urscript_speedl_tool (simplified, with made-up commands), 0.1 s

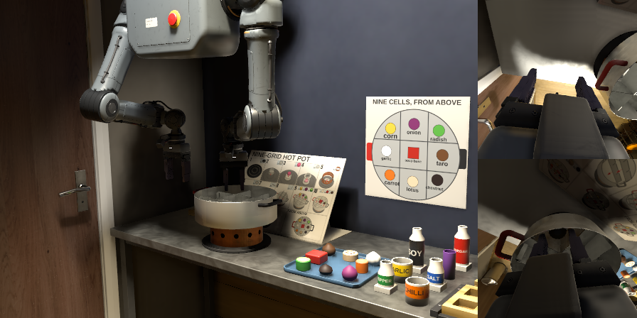R -26 370 1814, 0 100 0, 100 0 5, 44. L -228 342 1880, 0 100 0, 74 0 -67, 80. Base. Camera 540, 0 15 99, 100 3 0

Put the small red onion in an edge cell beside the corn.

right: speedl(in_tool([-0.069, 0.045, -0.143, 0.00, 0.01, 0.13]), a=5)
right: rq_move(109)
left: speedl(in_tool([0.000, 0.000, 0.000, 0.00, 0.00, 0.00]), a=5)
left: rq_move(39)
set_base([0.000, 0.000, 0.00])
